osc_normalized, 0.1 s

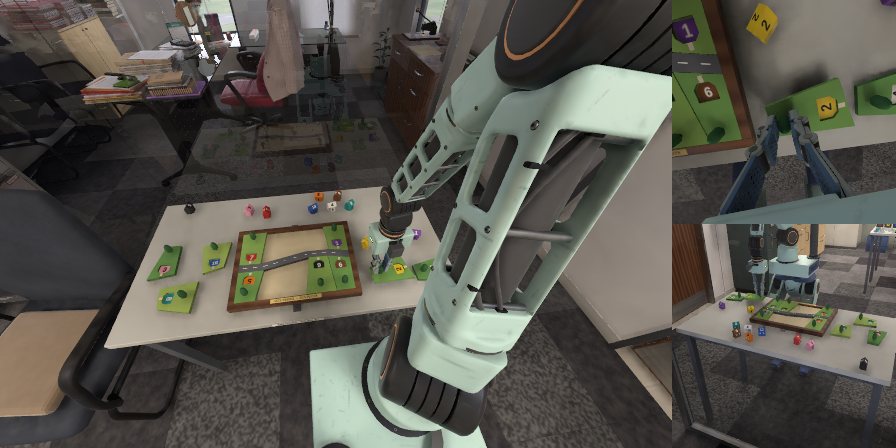R 324 -49 794, 0 0 -100, 12 -99 0, 18. Base. Camera -3 125 1412, 63 -8 -77, -12 -99 0

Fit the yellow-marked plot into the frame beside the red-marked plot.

[0.043, 0.065, 0.107, -0.002, -0.002, -0.072, 0.86, 0.000, 0.000, 0.000]
